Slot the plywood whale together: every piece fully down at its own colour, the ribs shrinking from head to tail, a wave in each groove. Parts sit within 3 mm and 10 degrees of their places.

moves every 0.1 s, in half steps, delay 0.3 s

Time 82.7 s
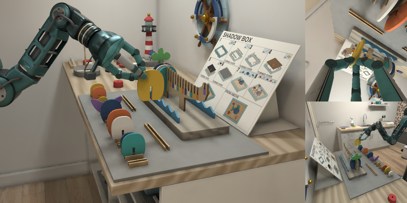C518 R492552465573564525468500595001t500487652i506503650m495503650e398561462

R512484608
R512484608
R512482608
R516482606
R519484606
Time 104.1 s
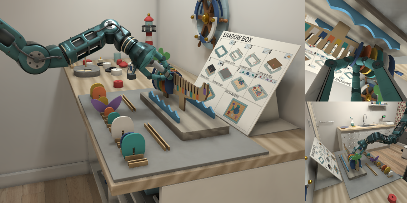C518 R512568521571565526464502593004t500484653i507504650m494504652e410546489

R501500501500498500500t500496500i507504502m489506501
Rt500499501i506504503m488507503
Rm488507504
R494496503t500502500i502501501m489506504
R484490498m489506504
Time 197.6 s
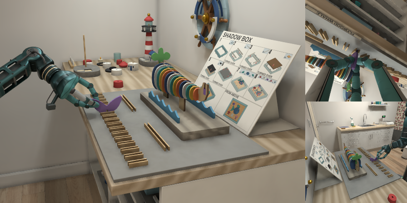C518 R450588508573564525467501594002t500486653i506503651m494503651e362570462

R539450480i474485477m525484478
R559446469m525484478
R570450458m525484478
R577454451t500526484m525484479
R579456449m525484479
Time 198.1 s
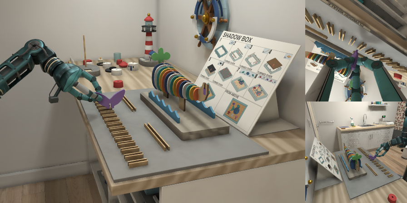C518 R455581506573564525467501594001t500487652i506503650m495503651e366570464

R582458449m525484479
R580458448m525483479
R580458448m525483479
R580460448500500500500m524483479
R580460448m524483479
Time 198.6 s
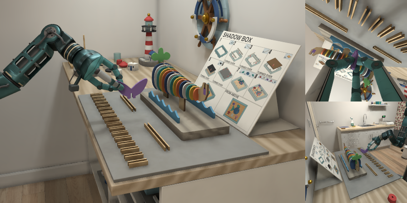C518 R475568493572564525467500594001t500487652i506503650m495503651e379567469

R579460449m524483479
R580460451m524483479
R580460451m524483479
R583460451m524483479
R584464455m524483479
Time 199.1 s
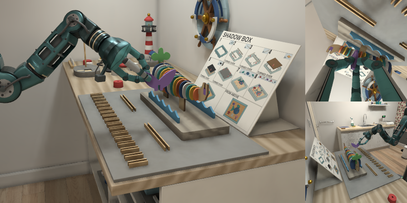C518 R497557479572565525467500594001t500487652i506503650m495503651e399560468

R578472466m524483479
R571482479t501526483m523483479
R552492494t501526483m523482479
R532500502t501526483m523482479
R514502506t501526483i474485478m523482480
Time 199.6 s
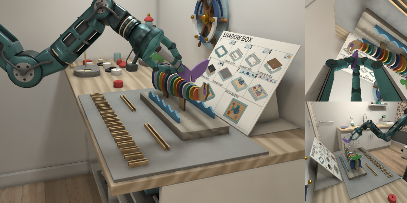C518 R519548467572565525467500594001t500487652i506503650m495503651e417548463

Rt501526483m523482480
Rt501526483m523482480
R500500500t501526483i474484477m522482480
Rt501526483i474484477m522482480
R500506500t501526483i474484477m522482480
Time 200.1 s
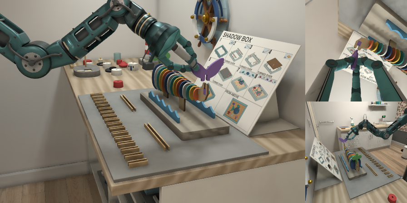C518 R527547466572564525467500594001t500487652i506503650m495503651e422542463

R499512499499502501500t500525484m527484476
R499524499
R500532500
R500538500
R500534500
R500526500
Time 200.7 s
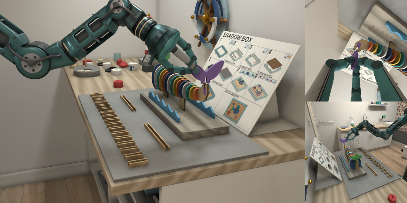C518 R527550466572565524468501595001t500487652i506503650m495503651e422543463

R500518500
R500508500
R500502500
hold
hold
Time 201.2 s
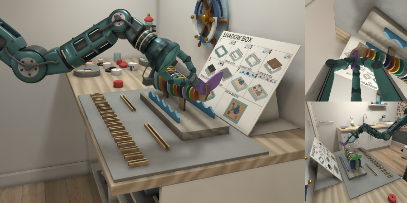C518 R527558466572565524468501595001t500487652i506503650m495503651e419545463

Rt500520489i479488484m521488483
Rt500507497i492496496m508495496
Rt500499500i501500500m499500500
R500500500t500499500
Rt500499499i501501499m499501499
Rt500499499i502501499m499501499
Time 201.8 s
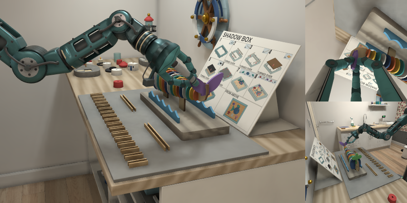C518 R527558466572565524468501595002t500486653i506503651m494503651e419545463

Rt500496499i506503500m494503500
Rt500495500i507504502m492504501
Rt500497500m493504501
Rt500501500i504502501
R499498499
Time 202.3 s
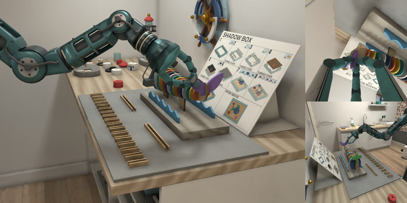C518 R528558466572565524468501595009t500482652i509505650m491505651e419545463

R489494494
R476488490t500497500i504502500m496502500
R453482495501500499500t500491500i509505500m492505500
R431482506503500494500m492505500
R412488521506498486500
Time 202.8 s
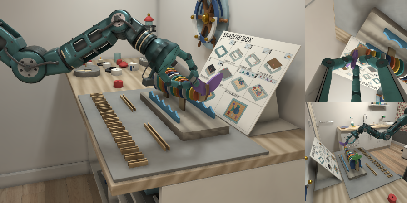C518 R527558466572565524468501595020t500481652i515509652m484509652e419546463

R402492531508498479500
R406496535508498479500
R420498532507498485500
R443500524
R464500515502500496500
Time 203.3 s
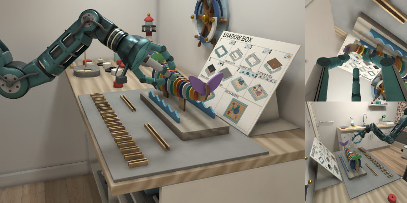C518 R508554469578557527467500595039t500472652i524514652m476514652e403558463

R484500510
hold
R500500500
hold
hold
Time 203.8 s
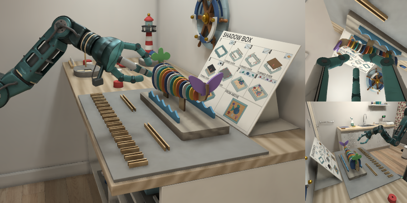C518 R494553474582550528467500594040t500472652i524514652m476514652e390565464

hold
hold
hold
hold
hold
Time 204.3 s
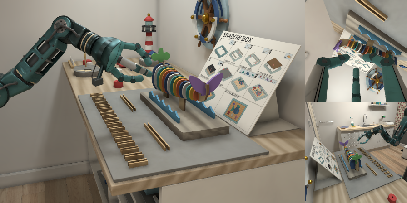C518 R494553474582550529467500594040t500472652i524514652m476514652e390564464

hold
hold
hold
hold
hold
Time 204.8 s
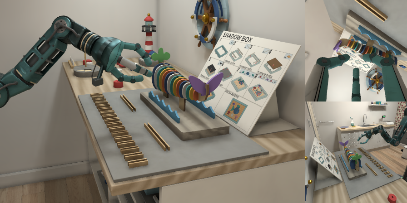C518 R494553474582550529467500594040t500472652i524514652m476514652e390564464

done
